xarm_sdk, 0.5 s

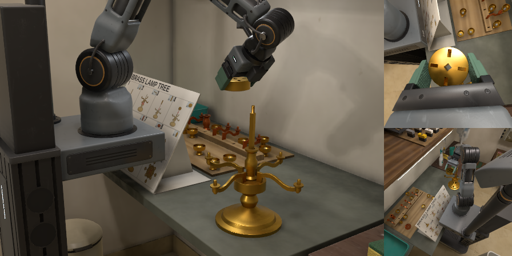R 300 -245 325, 3 70 -71, 100 -5 0, 74. Base. Camera -419 -1150 533, 53 80 -28, 84 -55 1
arm.set_servo_cartesian([300.0, -245.0, 325.0, 179.8, -44.8, 87.5])
arm.set_gripper_position(673)
base.move(0.0, 0.0, 0.0)

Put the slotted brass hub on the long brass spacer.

arm.set_servo_cartesian([222.9, -366.1, 338.7, 179.9, -44.8, 77.3])
arm.set_gripper_position(583)
